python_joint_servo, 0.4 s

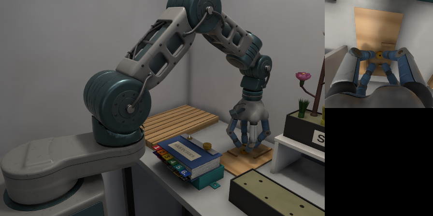R joints 16 -13 42 88 0 50 -53, 663 -74 49, 0 0 -100, 64 76 0, 33, tips 0 -26 158, 26 0 157, 0 26 157, -26 0 158. Torso joints 586. Base. Camera 5 -503 471, 55 75 -37, 80 -60 -2
arm.servo_j([0.286, -0.227, 0.735, 1.539, 0.005, 0.867, -0.933])
arm.gripper.move(0.033)
arm.move_thumb(0.000, -0.026, 0.158)
arm.move_index(0.026, 0.000, 0.157)
arm.move_middle(0.000, 0.026, 0.157)
arm.move_ring(-0.026, 0.000, 0.158)
torso.move(0.586)
base.move(0.000, 0.000, 0.000)

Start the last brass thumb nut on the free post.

arm.servo_j([0.315, -0.267, 0.732, 1.545, 0.005, 0.863, -1.157])
arm.move_index(0.026, 0.000, 0.158)
